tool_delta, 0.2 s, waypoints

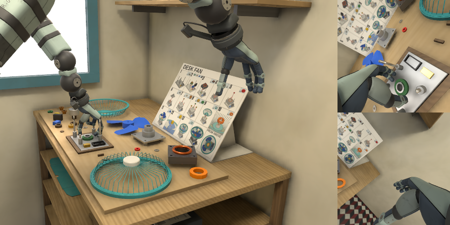R 159 158 703, 0 100 0, 86 0 52, 81, tips 13 -10 103, 18 89 104, 3 90 105, -11 90 102. L -277 427 1087, -25 97 -4, -83 -23 -50, 51, tips 12 -10 105, 21 -79 105, 5 -70 106, -9 -34 55. Base. Camera 469, 1 30 96, 100 -4 0

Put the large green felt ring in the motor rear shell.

R501501500500500500500 L491505468500501494490t500496499i499509500m500505499r500500500 B500500500
